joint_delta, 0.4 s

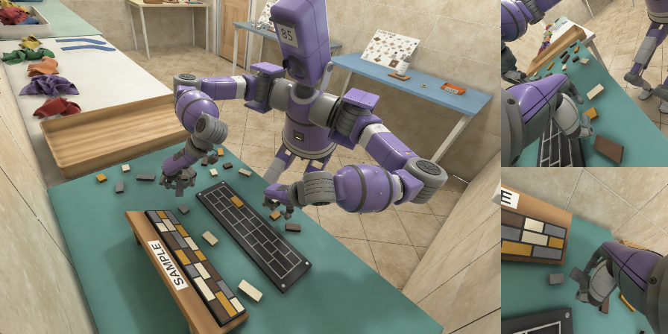R joints 130 32 -91 95 -119 102 -76, 602 -149 54, -2 3 -100, 70 -71 -3, 9, tips 18 29 107, 18 62 108, 6 45 63, -10 42 56. L joints 125 52 -89 102 123 -71 -60, 471 125 28, 0 0 -100, 25 97 0, 15, tips 17 -26 106, 17 -68 108, 6 -43 74, -10 -40 66. Torso joints 296. Base. Camera 954 277 605, -67 -37 -64, -55 83 10

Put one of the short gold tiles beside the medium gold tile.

R499506521654529484472491t500505497i501493497m500500500r500500500 L500500500500500500501501t500500500i500500500m500500499r500500500 B500500500
